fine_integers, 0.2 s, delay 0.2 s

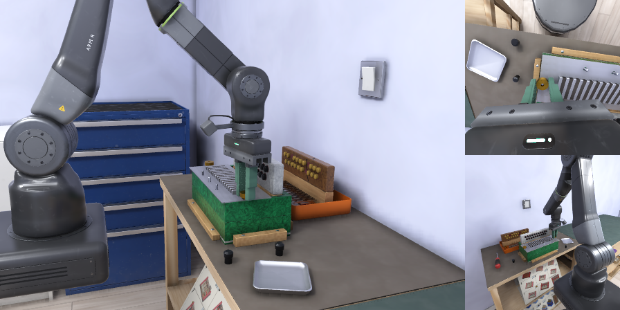R 455 -123 112, 0 0 -100, -23 97 0, 24. Base. Camera 161 -893 387, 32 92 -23, 95 -32 1
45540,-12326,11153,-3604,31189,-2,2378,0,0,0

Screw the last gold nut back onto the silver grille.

45560,-12288,11203,-2908,31269,2,3878,2,0,0
